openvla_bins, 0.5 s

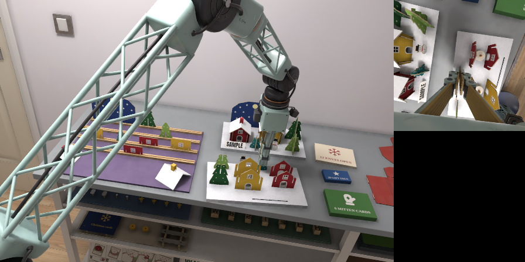R 243 105 1263, -5 82 57, -5 57 -82, 1. Camera 857, 5 -82 -57

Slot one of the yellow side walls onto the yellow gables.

128 128 128 128 128 128 23
